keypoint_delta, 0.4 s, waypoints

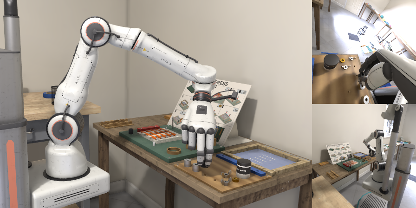R 173 399 1069, 0 100 0, -18 0 -98, 12, tips 21 49 176, 34 83 178, 9 83 177, -14 58 81, -31 59 73. Base. Camera 455, 1 20 98, 100 -3 0

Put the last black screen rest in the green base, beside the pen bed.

R455456570493501486505500509t502507498i499496498m500496498r499502499l500500500 B500500500
